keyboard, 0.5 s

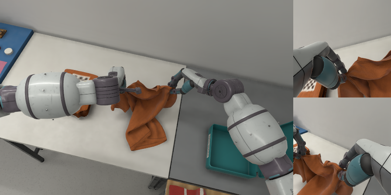R 169 807 479, -54 84 -7, -18 -4 98, 0, tips 21 52 151, 31 67 154, 6 66 153. L -48 820 485, 14 99 7, 13 6 -99, 0, tips 22 -52 151, 30 -70 154, 6 -66 151. Base. Camera 986, 6 88 47, 100 -7 0

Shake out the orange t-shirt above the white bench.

R> a3 r48 s21 i1 e2 L> a6 r51 s14 i1 e4 l2
